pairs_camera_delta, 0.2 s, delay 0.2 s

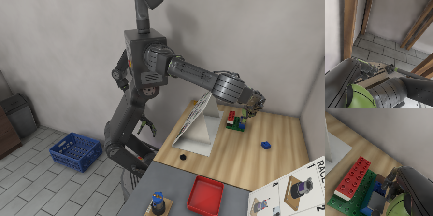R 443 68 1056, -3 83 55, 41 -49 77, 25, tips 16 20 106, 16 77 108, 6 44 73, -10 41 64, -22 39 57. L -118 194 1425, -12 94 -32, -99 -15 -8, 96, tips 15 12 123, 21 -106 124, 4 -106 125, -12 -107 122, -28 -104 102. Base. Camera 1464, -4 -85 -53

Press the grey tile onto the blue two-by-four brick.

R: position x=+0 y=-2 z=-5 rotation rx=-2.1 ry=+2.0 rz=-3.0 grip=-2 thumb thumb_x=+0 thumb_y=+0 thumb_z=+0 index index_x=+0 index_y=-4 index_z=+0 middle middle_x=+0 middle_y=+0 middle_z=+0 ring ring_x=+0 ring_y=+0 ring_z=+1 little little_x=+1 little_y=+0 little_z=+2 | L: position x=+0 y=+0 z=+0 thumb thumb_x=+0 thumb_y=+0 thumb_z=+0 index index_x=+0 index_y=+0 index_z=+0 middle middle_x=+0 middle_y=+0 middle_z=+0 ring ring_x=+0 ring_y=+0 ring_z=+0 little little_x=+0 little_y=+0 little_z=+0
